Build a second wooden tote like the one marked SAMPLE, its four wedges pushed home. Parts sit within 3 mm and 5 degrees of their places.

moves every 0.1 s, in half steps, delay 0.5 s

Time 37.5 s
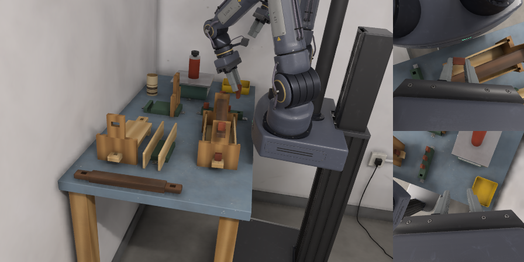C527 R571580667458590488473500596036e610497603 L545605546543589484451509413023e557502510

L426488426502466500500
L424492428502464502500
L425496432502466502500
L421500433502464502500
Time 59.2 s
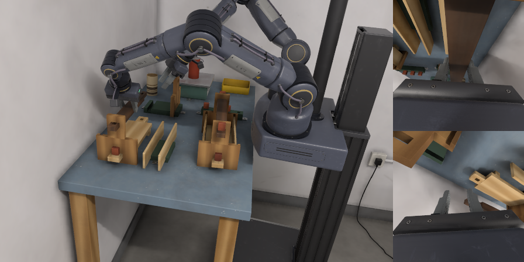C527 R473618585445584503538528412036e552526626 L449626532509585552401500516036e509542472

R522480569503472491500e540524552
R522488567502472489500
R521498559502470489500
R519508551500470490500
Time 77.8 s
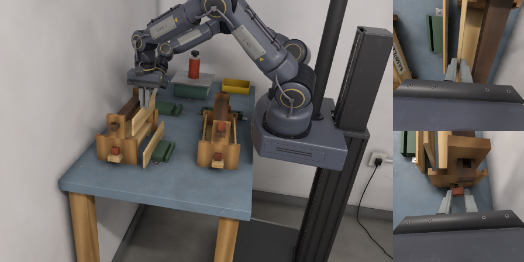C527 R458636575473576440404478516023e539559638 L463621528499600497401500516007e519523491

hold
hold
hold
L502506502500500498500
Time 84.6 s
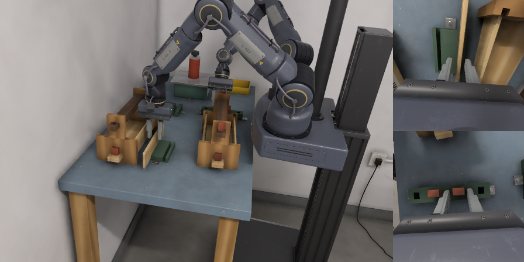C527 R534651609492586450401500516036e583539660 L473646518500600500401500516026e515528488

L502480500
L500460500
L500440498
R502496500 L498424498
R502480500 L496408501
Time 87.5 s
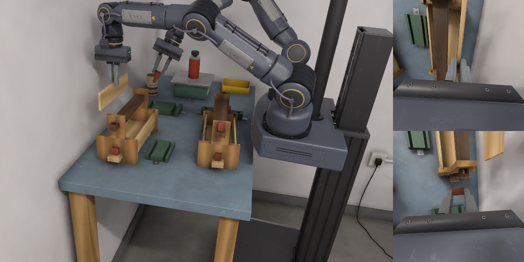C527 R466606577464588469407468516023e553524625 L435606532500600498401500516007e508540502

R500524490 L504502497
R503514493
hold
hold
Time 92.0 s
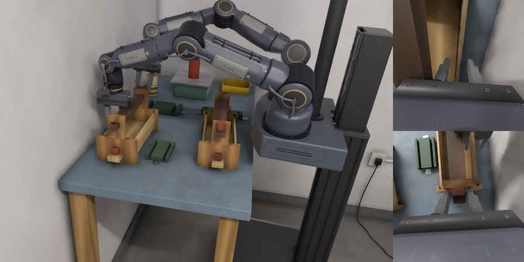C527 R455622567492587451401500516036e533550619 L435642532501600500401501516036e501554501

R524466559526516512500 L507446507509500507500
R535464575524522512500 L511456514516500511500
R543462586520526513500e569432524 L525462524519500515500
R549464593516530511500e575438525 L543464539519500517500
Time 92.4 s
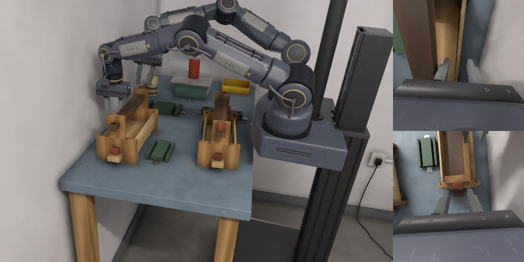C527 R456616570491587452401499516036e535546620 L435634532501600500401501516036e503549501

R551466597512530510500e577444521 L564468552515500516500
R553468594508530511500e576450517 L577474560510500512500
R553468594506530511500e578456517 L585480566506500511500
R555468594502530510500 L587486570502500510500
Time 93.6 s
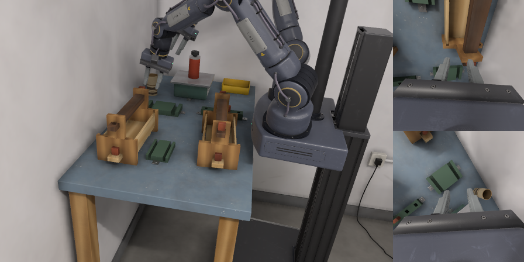C527 R483593624457590494429471564036e581510630 L467611559479596518404476514036e526516499

R549472571475512494500 L588518562488500500500
R543476558474506492500 L590520561488500500500
R532482541480502491500 L590524559487498498500
R520488523487498494500e496514521 L587526558487498498500
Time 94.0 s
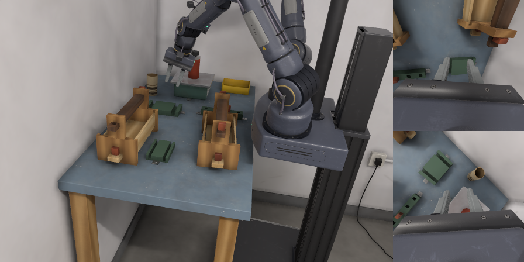C527 R493588642451587495444474579036e594507630 L484613572476596514405474515036e534512511

R512492510493498497500 L590530559485498496500
R507496503498500498500 L589532556483498497500
L589536554481498495500
L586542550479498494500
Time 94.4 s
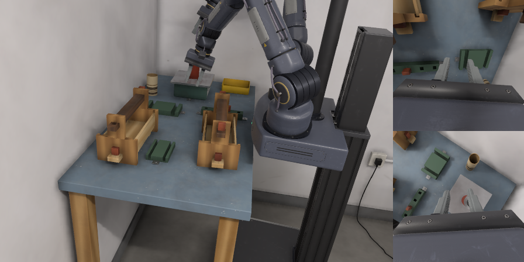C527 R504582659452586484454490588036e598508633 L503617586475597506405474516036e543513527

L577544543476496492500
L569544535474496490500
L554542521474496488500
L540538507475496486500
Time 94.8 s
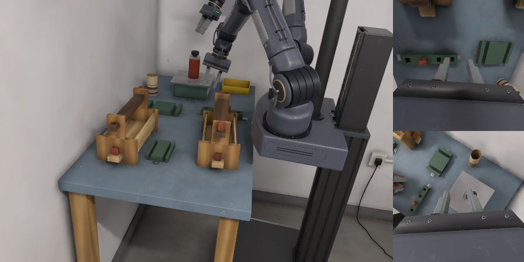C527 R508580664455586476454500589036e598510636 L524624601477597493404478517036e550520543

L526536497478498488500
L512532490482498491500
L505534483489498494500
L500542476
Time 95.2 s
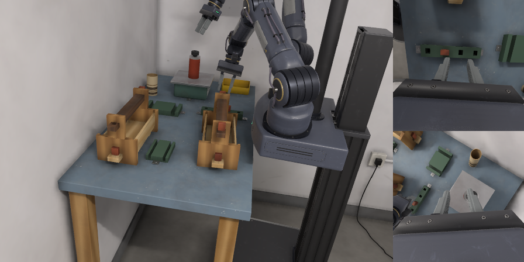C527 R508580664455586476454500589036e598510636 L540632610482596477403485518036e557535560

L498542476
L499532482500500500500
L500520488
hold
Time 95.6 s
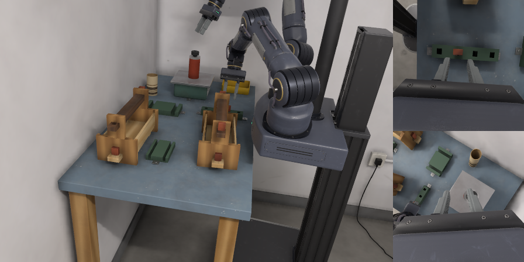C527 R508580664455586477454500589036e598510636 L547641611491591459401498517036e557549567

hold
hold
hold
R501498496
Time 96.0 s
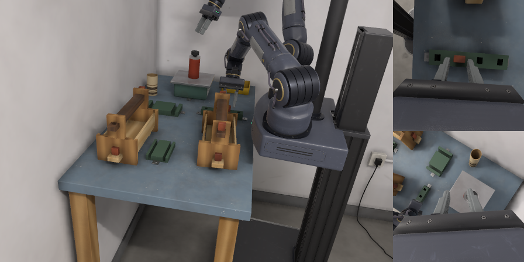C527 R508580664455586477454500589036e598510636 L547650607493590456401500516036e556553568

R501498494 L499498496
hold
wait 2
L502500498500500500464
hold
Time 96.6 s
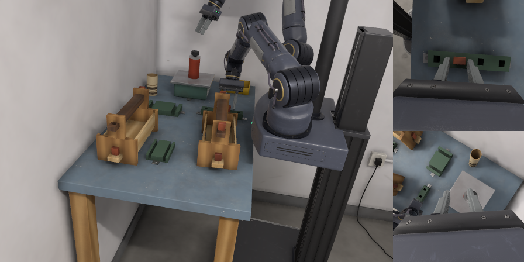C527 R508580664455586476454500589036e598510636 L547651607493590456401500516036e556553568

hold
L502498498
hold
hold
L502494498
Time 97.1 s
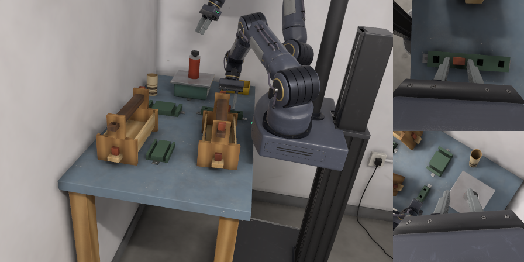C527 R508580664455586477454500589036e598510636 L546651607493590456401500516036e555553568

L502480498
L502464498
L501458496502496502500
L499460494505492503500
L492468489508484509500
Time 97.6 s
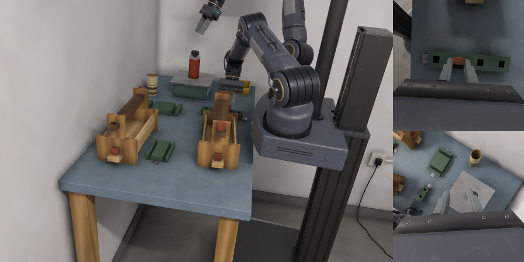C527 R508580664455586477454500589036e598510636 L546651607493590456401500516023e555553568

L487476484510474512500
L482478479513468514500
L479478475513466514500
L476480470513466514500
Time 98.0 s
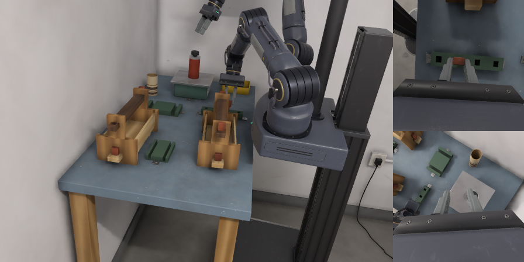C527 R508580664455586476454500589036e598510636 L547645606493590457401500515023e555549566

L474480466514466512500
L469478463514466512500
L466476457514466512500
L463474452514466512500
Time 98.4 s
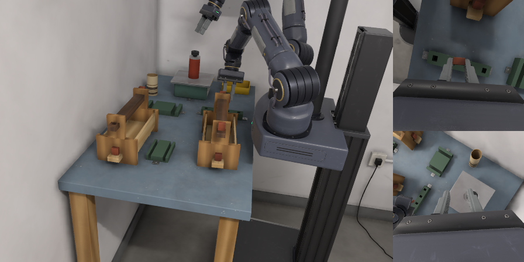C527 R508580664455586476454500589036e598510636 L543639603493593463401490495023e555540562

L458474448514464510500
L456472445514464510500
L454472443514466508500
L451470440514464508500
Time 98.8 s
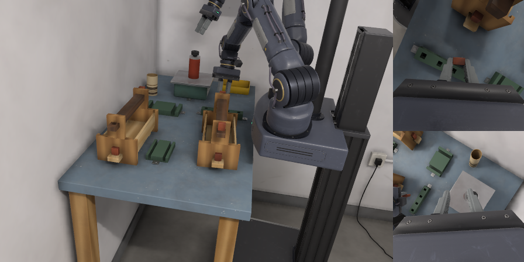C527 R508580664455586476454500589036e598510636 L537635596492595471407483468023e554530555

L451472440514464508500
L448472436514464508500
L448470434513464506500
L445470430513464504500
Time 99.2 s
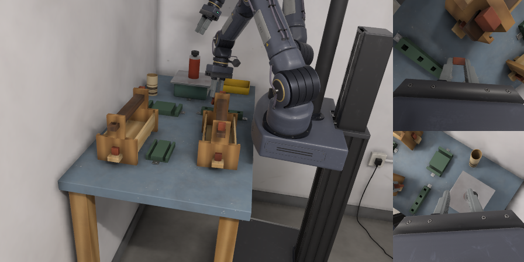C527 R508580664455586476454500589036e598510636 L527629585492598479420481443023e552520544

L443470429515464504500
L441470429515464504500
L443470429513466504500
L443472427513464504500
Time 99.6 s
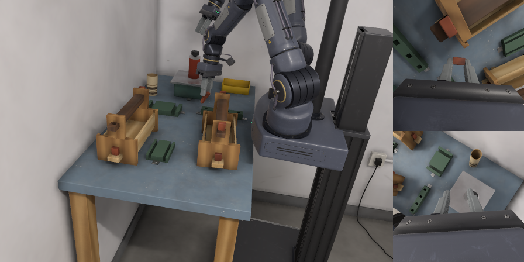C527 R508580664455586476454500589036e598510636 L516623572491599487439485422023e550512531

L440472425514464502500
L441472429514464500500
L441472429514464500500
L441474427516464499500
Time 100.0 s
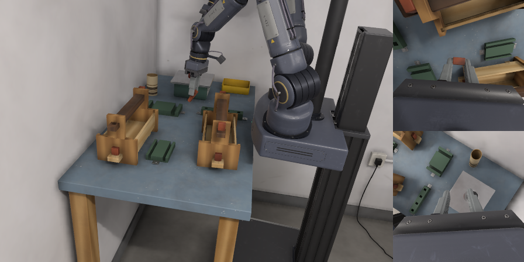C527 R508580664455586476454500589036e598510636 L503617557491600496463493407023e548507517

L443476429516464499500
L443476429514464498500
L446478432513464496500
L446482434515464495500
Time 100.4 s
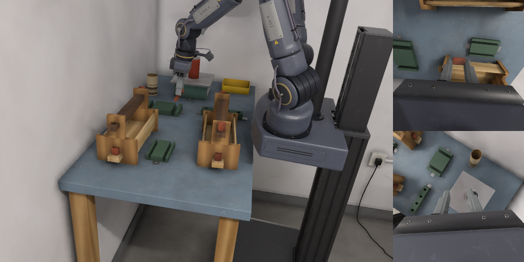C527 R508580664455586476454500589036e598510636 L490611542491599504489503401023e546505505

L448482436516464497500
L451484438515464495500
L454486443515466493500
L456490447515466493500
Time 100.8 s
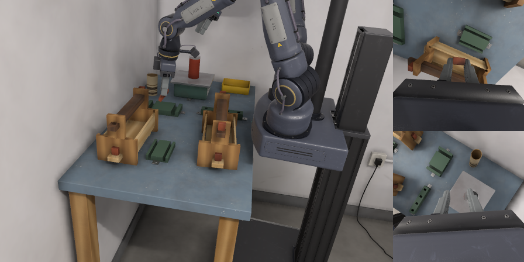C527 R508580664455586476454500589036e598510636 L477606527490599512516514402023e544505495

L457490449515464493500e472518493
L461494452515466491500
L461496454515466491500
L466498459514466489500
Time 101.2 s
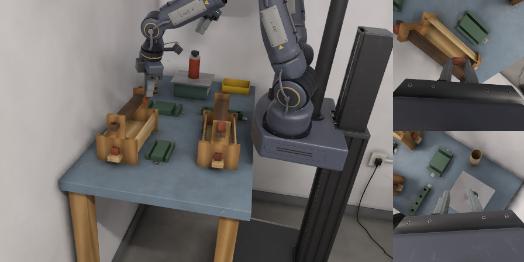C527 R508580664455586477454500589036e598510636 L466603514490597521542523413023e540507488

L469500463514466489500
L472502466514466489500
L474504470514466489500
L477506476516466487500
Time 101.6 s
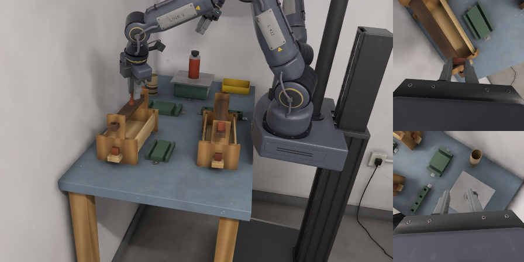C527 R508580664455586477454500589036e598510636 L457601503489595529565529429023e534511486

L480508479516468487500
L483514483514470487500
L486520488512474488500
L494530499510480490500
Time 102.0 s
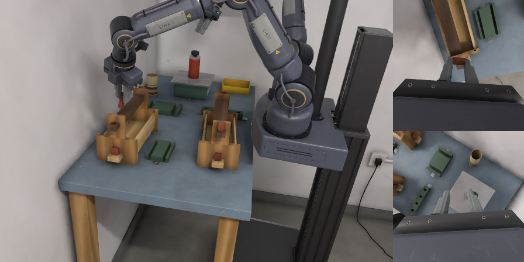C527 R508580663455586477454500589036e598510636 L450601496489593536581529449023e528515483

L499534506505488495500
L503532508
L503526508
L503514506
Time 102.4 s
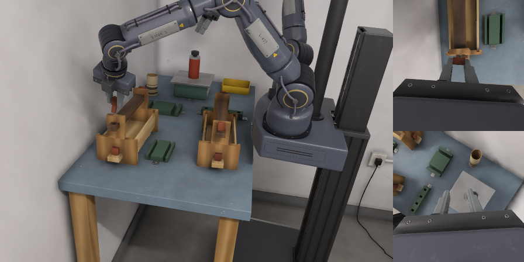C527 R508580663455586477454500589036e598510636 L445604491488589544594524476023e523520481

L502504502
L502498500502500500500
hold
hold
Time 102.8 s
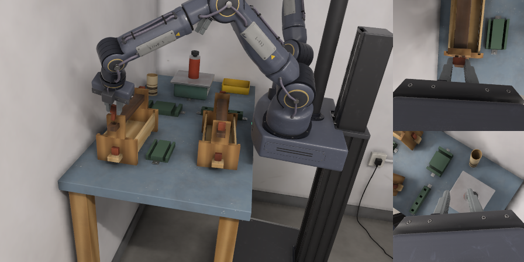C527 R508580663455586477454500589036e598510636 L444611492488588546596521484023e520524480

L500504502498500500500
L501508504
L503506504
L504502499
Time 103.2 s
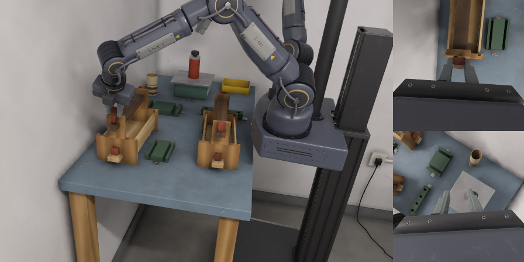C527 R508580663455586477454500589036e598510636 L444613493488588546596521484023e519524480

L506500499
L508500499
L506500499499500496500
L502504500498500490500
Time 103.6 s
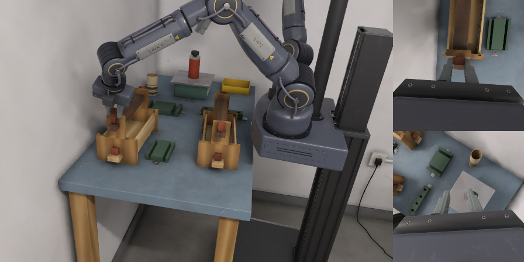C527 R508580663455586477454500589036e598510636 L444614494489588546597521484023e519525481

L496508501497500480500
L494512501496500474500
L494518501496500476500
L496522501497500484500
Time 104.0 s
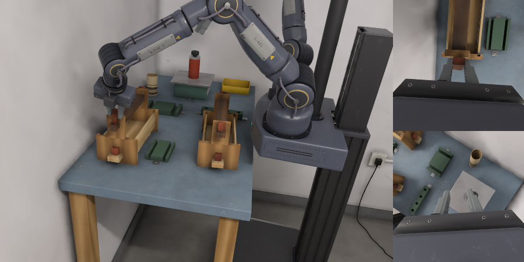C527 R508580663455586477454500589036e598510636 L445614494488588546597521484023e519525481

L498520500499500492500
L500520502
hold
L502504500
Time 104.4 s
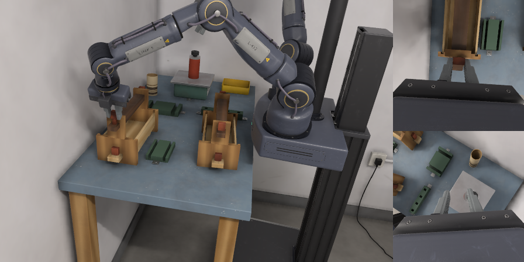C527 R508580663455586477454500589036e598510636 L444616494500590544598508484023e514530483

hold
hold
L502502500500500500513
hold
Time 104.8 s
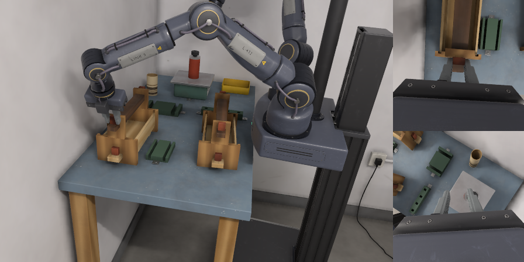C527 R508580663455586477454500589036e598510636 L443621494507590543599500484023e509537484

hold
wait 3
L503488495
L504470485
L512448478
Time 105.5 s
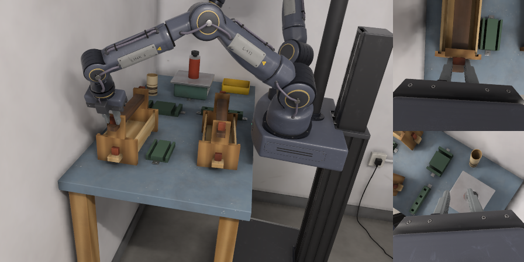C527 R508580663455586477454500589036e598510636 L443621494507590543599500484025e509537484

L530430474
L546422476
L557428480
L554444484
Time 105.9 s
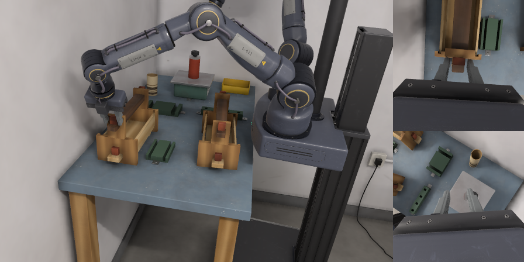C527 R508580663455586477454500589036e598510636 L443621494507590543599500484036e509537484

L537462491
L521480494
hold
L504496499
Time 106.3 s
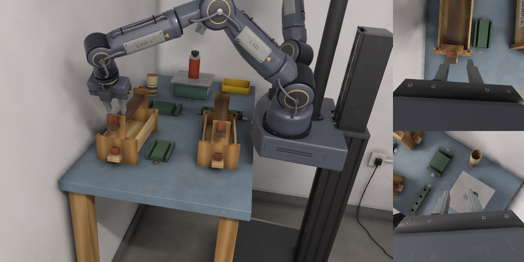C527 R508580663455586477454500589036e598510636 L448607489507590543599500484036e516527482

hold
hold
hold
hold
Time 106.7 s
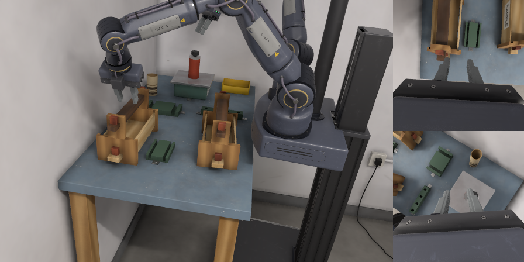C527 R508580663455586477454500589036e598510636 L457598487507590543599500484036e524519480

hold
hold
hold
hold
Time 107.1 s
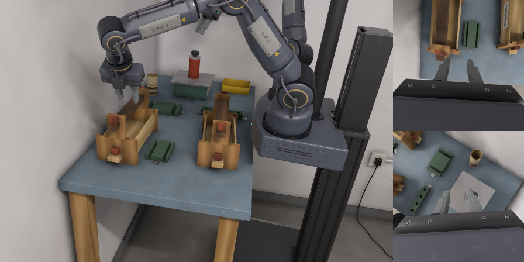C527 R508580663455586477454500589036e598510636 L457598487507590543599500484036e525519480

hold
hold
hold
hold
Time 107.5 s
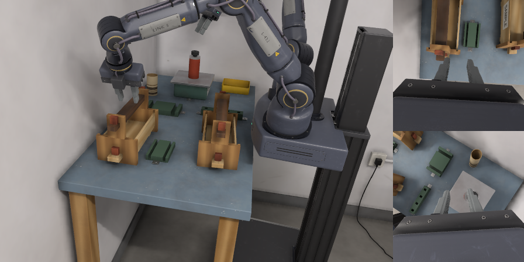C527 R508580663455586477454500589036e598510636 L457598487507590543599500484036e525519480

hold
hold
hold
hold
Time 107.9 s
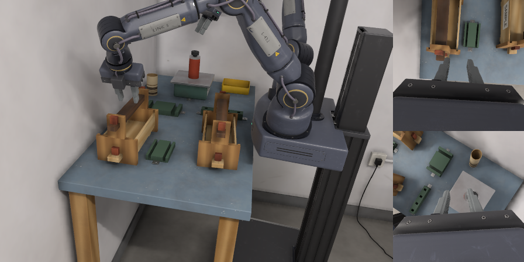C527 R508580663455586477454500589036e598510636 L457598487507590543599500484036e525519480

done
